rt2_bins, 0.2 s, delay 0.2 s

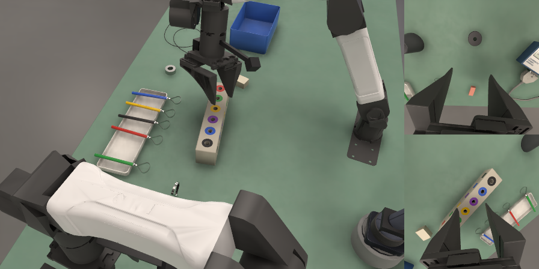R 405 -153 124, -5 27 -96, 38 90 23, 55. L 396 296 113, 1 0 -100, 3 100 0, 75. Camera 192 427 711, 27 -59 -76, -91 -41 0

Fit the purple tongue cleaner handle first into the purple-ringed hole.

0 130 157 129 138 141 107 95 128 128 128 128 128 128 0
